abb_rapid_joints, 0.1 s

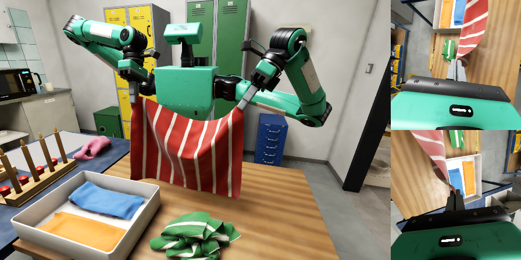R joints 136 26 -111 110 -70 68 -13, 535 -37 372, 37 11 -92, 93 0 37, 2. L joints 69 62 -30 109 103 -97 -51, 538 325 378, 30 -50 -81, -93 4 -37, 2. Torso joints 594. Base. Camera 1081 338 516, -89 -25 -38, -27 96 0
T_ROB_R: MoveAbsJ [136.4,25.7,-110.5,109.5,-70.4,68.3,-12.8], vmax, fine, tool0;
T_ROB_R: g_MoveTo 1.9;
T_ROB_L: MoveAbsJ [68.9,62.3,-29.7,109.2,103.1,-97.4,-50.8], vmax, fine, tool0;
T_ROB_L: g_MoveTo 2.1;
Set_torso [594.0];
Set_base [0.0,0.0,0.0];

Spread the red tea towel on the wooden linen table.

T_ROB_R: MoveAbsJ [136.4,25.7,-110.5,109.5,-70.4,68.3,-12.9], vmax, fine, tool0;
T_ROB_R: g_MoveTo 0.1;
T_ROB_L: g_MoveTo 5.5;
Set_base [0.2,0.0,0.0];
